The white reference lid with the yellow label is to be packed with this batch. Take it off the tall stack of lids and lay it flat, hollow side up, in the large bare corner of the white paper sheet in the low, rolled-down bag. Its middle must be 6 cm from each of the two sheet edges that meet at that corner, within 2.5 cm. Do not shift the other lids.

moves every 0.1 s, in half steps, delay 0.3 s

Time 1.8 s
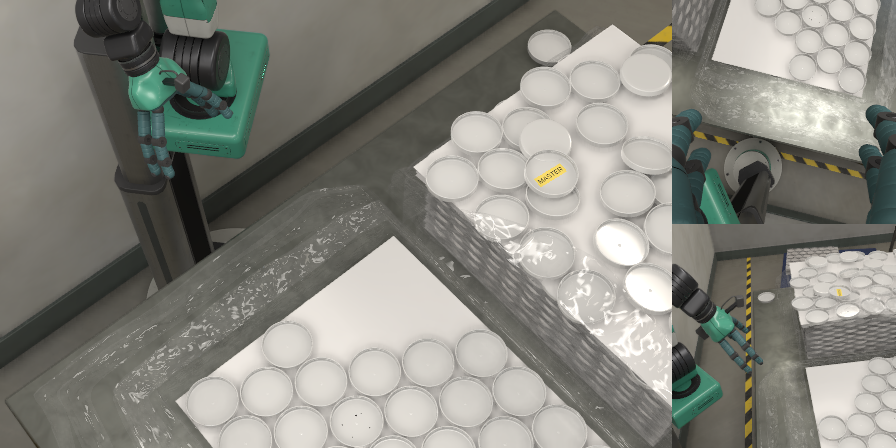C559 R429831494537587469443495418126t518426647i518574647m482574647r482426647e420780587

hold
R500496500
R500488500e500488500
R500474500e500472500
R500460500e500458500
R500448500e500452500
R500442500e500452500
R500444500e500452498
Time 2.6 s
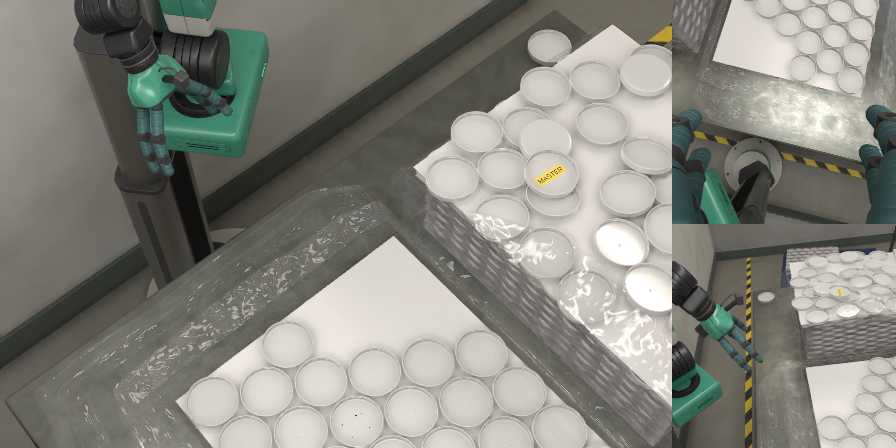C559 R429827494537587469442495418126t518426647i518574647m482574647r482426647e420776587

R500450500e500454498
R500456500e500454500
R500456500e500454500
R500454500e500454500
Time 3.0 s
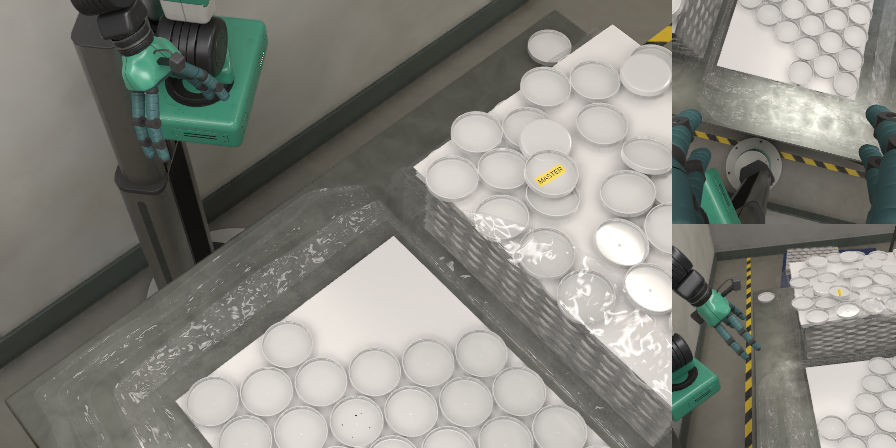C559 R429817494537587469442495418126t518426647i518574647m482574647r482426647e420766587

R500454500e500454500
R500454500e500454500
R500456500e500454500
R500454500e500454500
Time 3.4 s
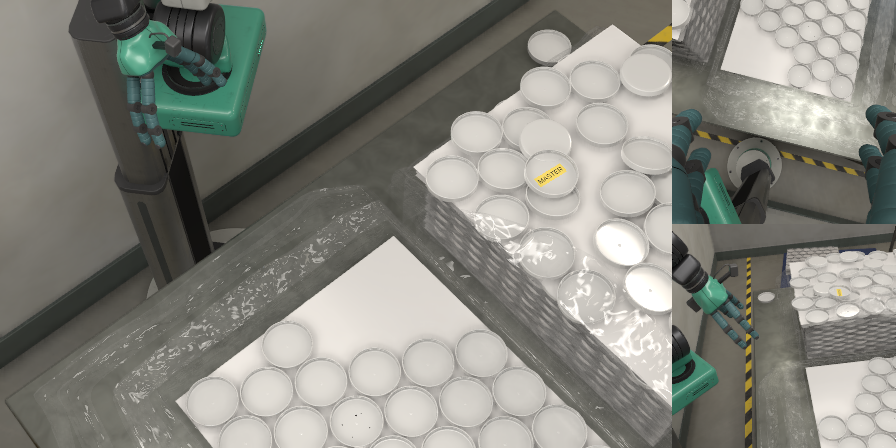C559 R429808494537587469442495418126t518426647i518574647m482574647r482426647e420758587

R500456500e500454500
R500456500e500454500
R500456500e500454500
R500462500e500454500
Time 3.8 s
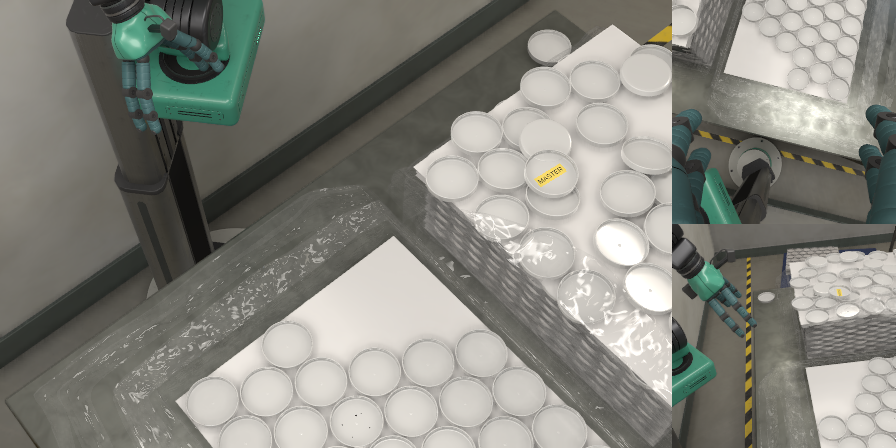C559 R429799494537587469442495418126t518426647i518574647m482574647r482426647e420749587

R500474500e500462500
hold
hold
hold
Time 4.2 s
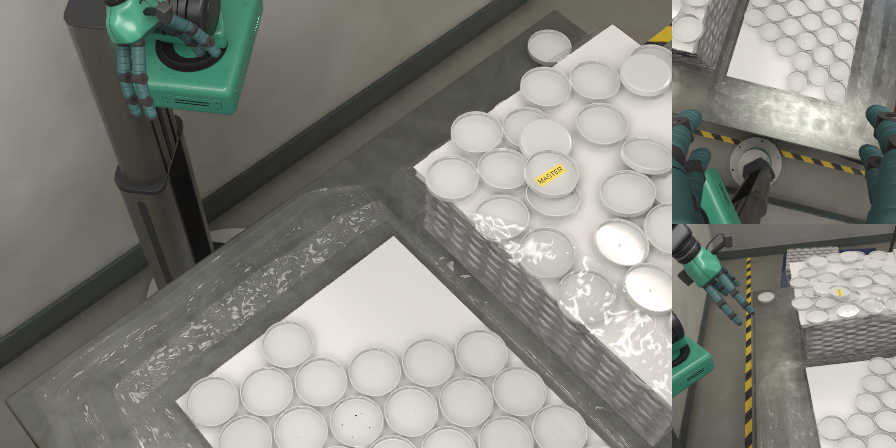C559 R429791494537587469442495418126t518426647i518574647m482574647r482426647e420740587

hold
hold
R520506502498490504500t500505500i500495500m500495500r500505500
R545516503497480510500
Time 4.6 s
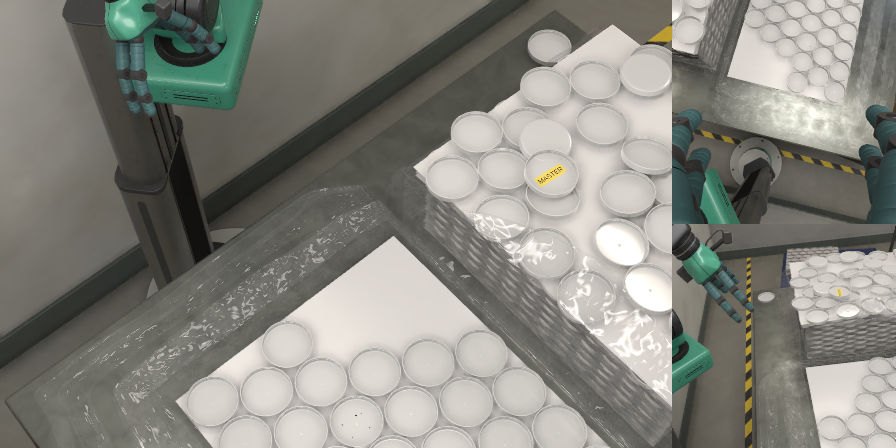C559 R429790494537587469443495418126t518426647i518574647m482574647r482426647e421740587

R571528504494468515500
R585534505492460519500t500503500i500496500m500496500r500504500
R597538508492452521500t500502501i500496501m500496501r500504501
R605542507490448523500t500512503i500480504m500480504r500520504
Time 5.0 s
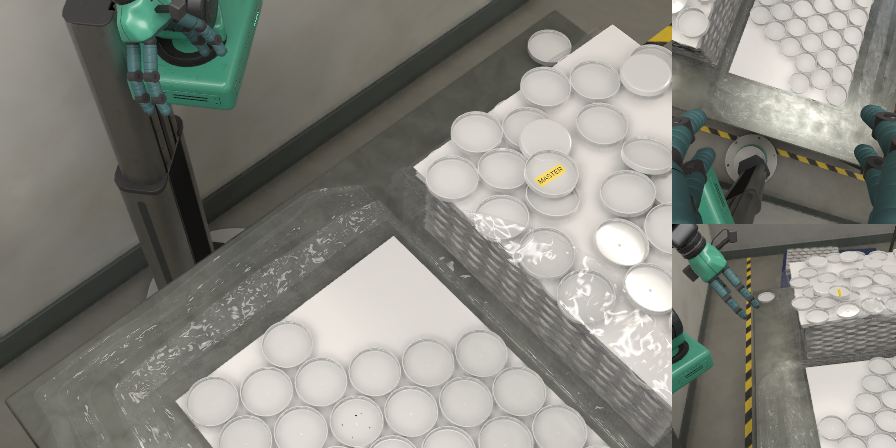C559 R436793494536589471452491413121t518431647i518569647m482569647r482431647e419740588

R612544508490446521500t500502501i500495501m500495501r500505501
R612544508490446521500t500512502i500481502m500481502r500519502
R610544508488446519500t500498499i500503499m500503499r500497499
R612544508488446519500t500495498i500510497m500510497r500490497
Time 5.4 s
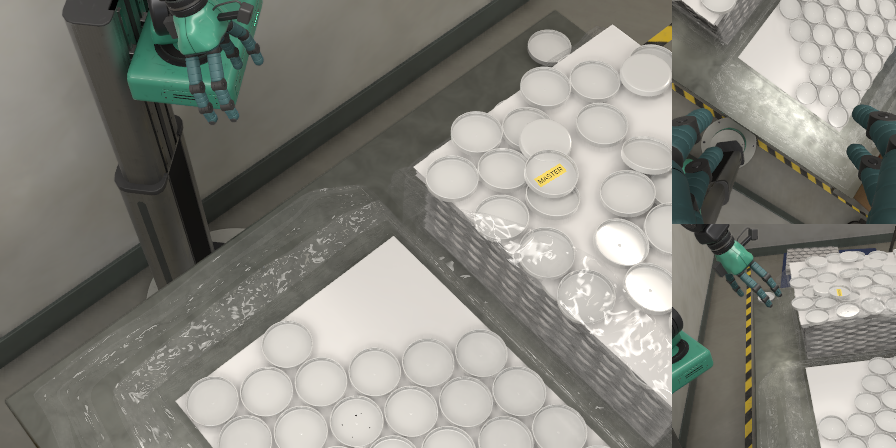C559 R456801496531592476486480403101t518439649i518556650m482556650r482444650e416739583

R612544508488446519500t500492497
R612544508488446519500
R610544508486446518500
R610544510488446515500
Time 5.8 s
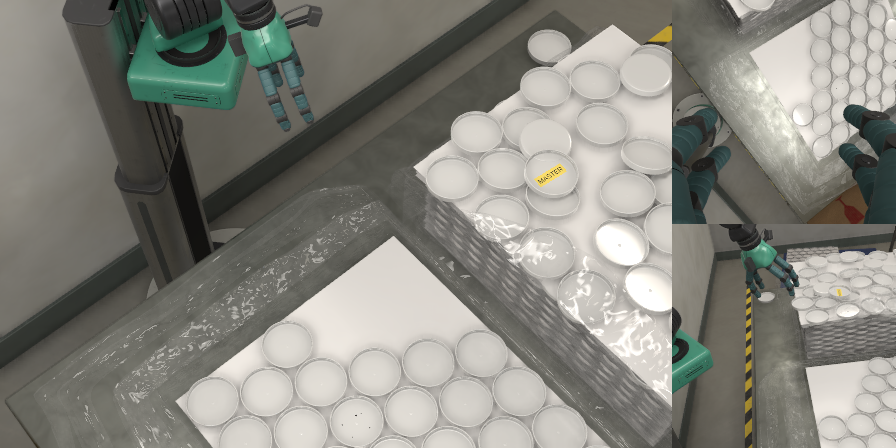C559 R477810498525595480524474407111t518435647i518562648m482562648r482438648e421739573

R610544510488446515500
R610544508486446516500
R610546508486446516500
R610544508486446516500
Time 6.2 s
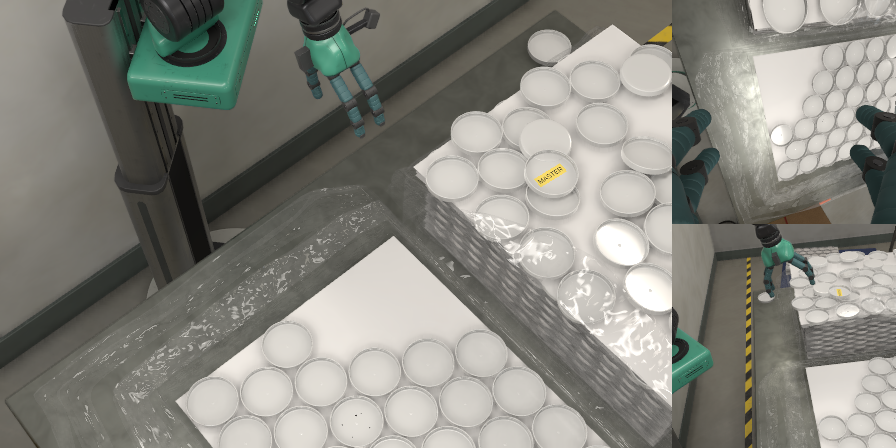C559 R498819499521596480559471424115t518434646i518566646m482566646r482434646e432741563

R610544508485446514500
R612544508483444514500
R610546510483446514500
R608546511483446514500
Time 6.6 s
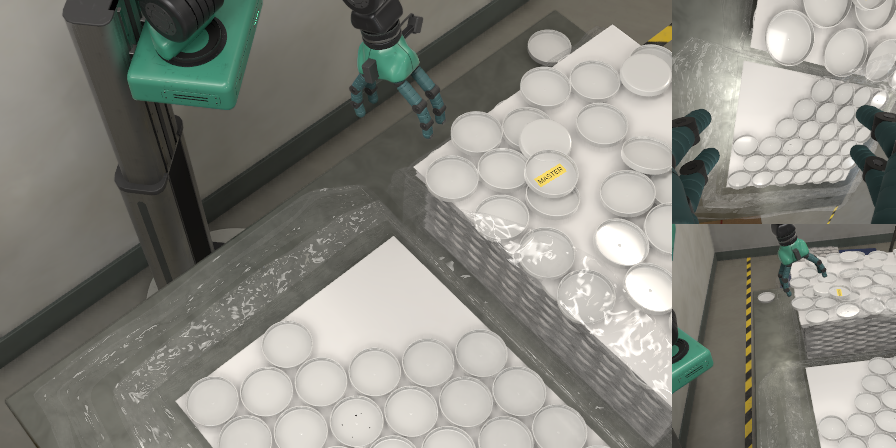C559 R519827501518596477584473454115t518434646i518566646m482566646r482434646e448746556

R608544511483446512500
R608544509483444512500
R610544508483444512500
R610546508483446512500
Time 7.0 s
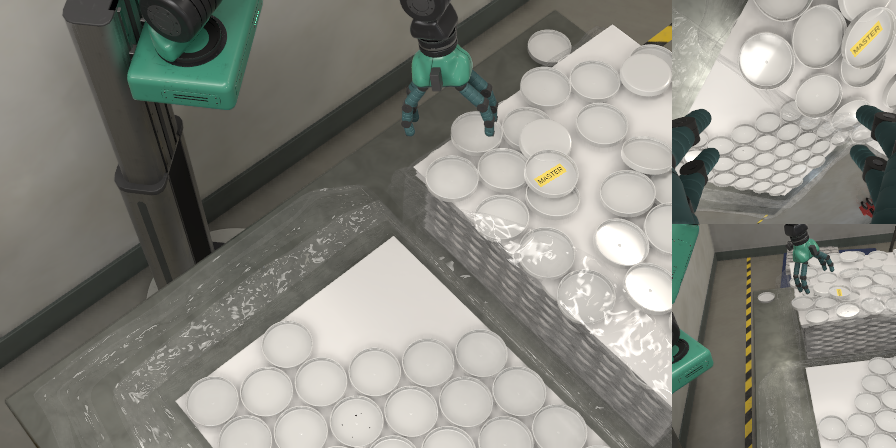C559 R540836502518595473597479490115t518434646i518566646m482566646r482434646e465754552

R608546509483446510500
R606544509483446510500
R598540510483450508500
R587536507485456508500
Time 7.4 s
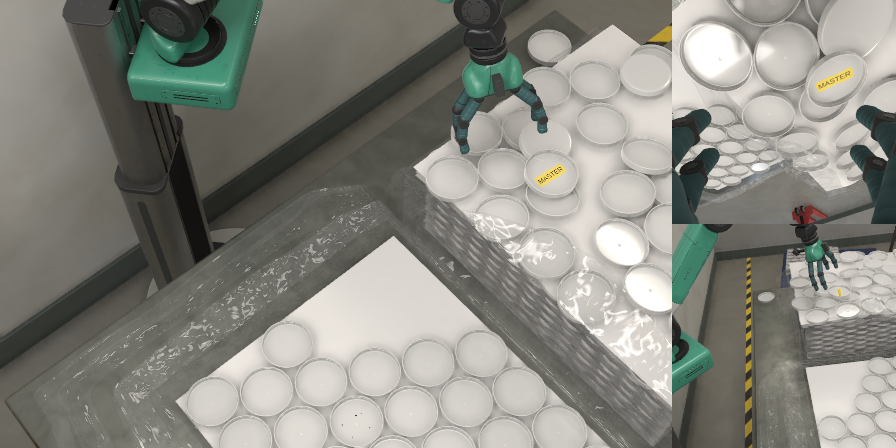C559 R561845504520593470595489528115t518434646i518566646m482566646r482434646e481766551

R569530507487466505500
R549520503490474503500
R528510503
R510504501498494500500
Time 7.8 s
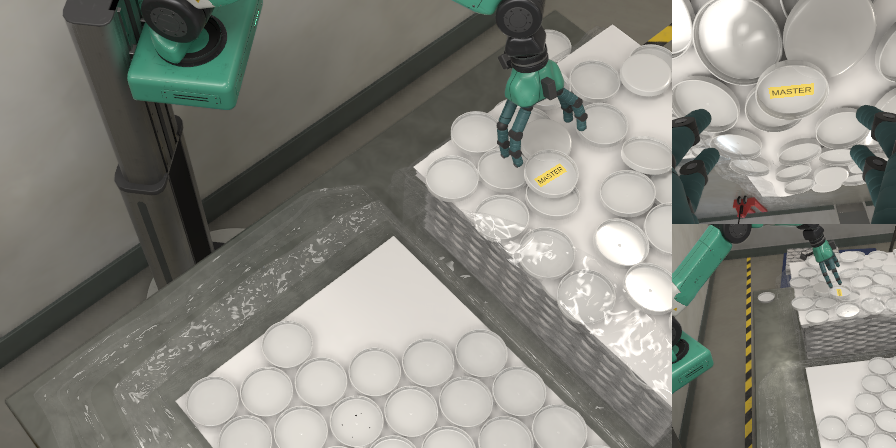C559 R579852505524591467583498556115t518434646i518566646m482566646r482434646e494780550

R502500500
hold
hold
R503512490502500502500t500502500i500498500m500498500r500502500
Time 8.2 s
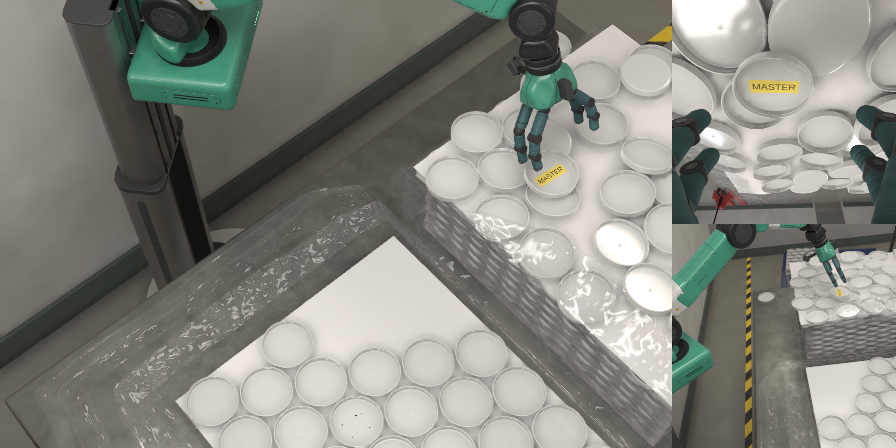C559 R582853506526591466579500561115t518434646i518566646m482566646r482434646e496783550

R506526477504500502500
R509546467506500503500t500502500
R509556467509500505500i500499500m500499500
R507560473509500505500
R504554485506500503500
